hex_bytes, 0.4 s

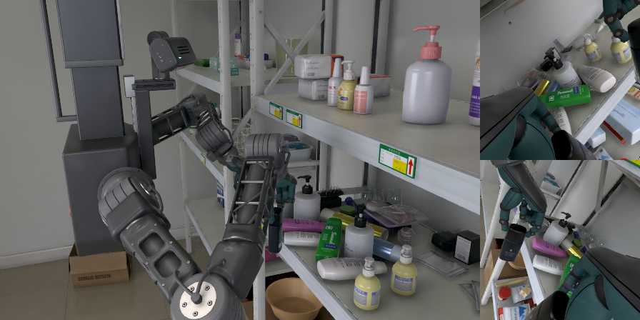R 81 428 956, -1 100 4, 46 -3 89, 23, tips 16 20 125, 15 73 125, 6 44 66, -10 42 59. L 24 473 1146, 3 100 -2, -100 3 1, 23, tips 16 -20 125, 15 -72 126, 6 -45 66, -10 -42 59. Base. Camera 637, -1 29 96, 100 2 0

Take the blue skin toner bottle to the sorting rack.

800800800800800800E96800800800800800800800800800800800800800800800800800800E99800800800800800800800800800800800800800864800
